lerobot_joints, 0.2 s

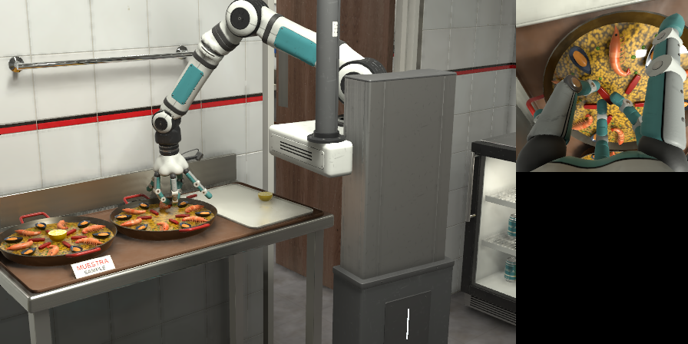R joints -35 57 86 -10 37 -85, 561 327 72, 7 -8 -99, -62 77 -10, 25, tips 0 -19 146, 106 -34 136, 13 18 146, -12 17 146, -106 -34 136. Torso joints 889. Base. Camera -1373 1090 705, 85 -46 -26, -48 -88 0
{"j1.pos": -35.5, "j2.pos": 57.4, "j3.pos": 85.6, "j4.pos": -9.8, "j5.pos": 36.7, "j6.pos": -85.5, "grip.pos": 16, "thumb_x.pos": 0.0, "thumb_y.pos": -18.9, "thumb_z.pos": 146.4, "index_x.pos": 105.7, "index_y.pos": -34.3, "index_z.pos": 135.5, "middle_x.pos": 13.0, "middle_y.pos": 17.8, "middle_z.pos": 146.4, "ring_x.pos": -12.1, "ring_y.pos": 16.7, "ring_z.pos": 146.4, "little_x.pos": -105.6, "little_y.pos": -34.4, "little_z.pos": 135.6, "t1.pos": 889.0, "forward.pos": 0.0, "left.pos": 0.0, "turn_left.pos": 0.0}

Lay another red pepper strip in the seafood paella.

{"j1.pos": -35.6, "j2.pos": 58.2, "j3.pos": 86.3, "j4.pos": -10.8, "j5.pos": 34.0, "j6.pos": -84.3, "grip.pos": 14, "thumb_x.pos": 0.0, "thumb_y.pos": -17.7, "thumb_z.pos": 145.3, "index_x.pos": 109.1, "index_y.pos": -35.3, "index_z.pos": 132.4, "middle_x.pos": 10.4, "middle_y.pos": 16.6, "middle_z.pos": 145.4, "ring_x.pos": -10.1, "ring_y.pos": 16.2, "ring_z.pos": 145.7, "little_x.pos": -109.3, "little_y.pos": -35.1, "little_z.pos": 132.3, "t1.pos": 889.0, "forward.pos": 0.0, "left.pos": 0.0, "turn_left.pos": 0.0}
